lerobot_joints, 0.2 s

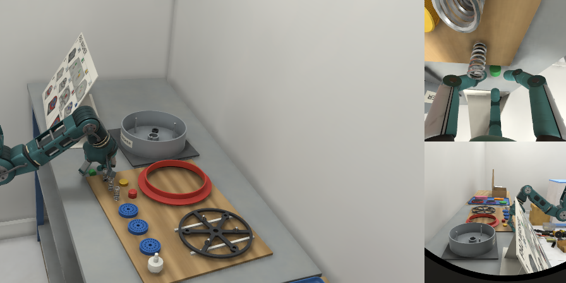R joints 5 5 122 17 -95 -151, 413 77 34, -11 52 -85, -93 24 27, 37, tips 0 -27 152, 23 13 152, -23 13 153. Torso joints 643. Base. Camera 108 -1301 945, 40 78 -49, 91 -39 13
{"j1.pos": 4.9, "j2.pos": 4.7, "j3.pos": 121.9, "j4.pos": 16.6, "j5.pos": -95.5, "j6.pos": -150.6, "grip.pos": 25, "thumb_x.pos": 0.0, "thumb_y.pos": -27.0, "thumb_z.pos": 152.2, "index_x.pos": 23.2, "index_y.pos": 13.4, "index_z.pos": 151.9, "middle_x.pos": -22.9, "middle_y.pos": 13.2, "middle_z.pos": 152.5, "t1.pos": 643.4, "forward.pos": 0.0, "left.pos": 0.0, "turn_left.pos": 0.0}

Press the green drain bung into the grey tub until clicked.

{"j1.pos": 5.0, "j2.pos": 3.7, "j3.pos": 120.9, "j4.pos": 16.5, "j5.pos": -93.4, "j6.pos": -151.2, "grip.pos": 25, "thumb_x.pos": 0.0, "thumb_y.pos": -26.5, "thumb_z.pos": 152.4, "index_x.pos": 23.7, "index_y.pos": 13.1, "index_z.pos": 152.0, "middle_x.pos": -23.9, "middle_y.pos": 13.2, "middle_z.pos": 152.1, "t1.pos": 643.5, "forward.pos": 0.0, "left.pos": 0.0, "turn_left.pos": 0.0}
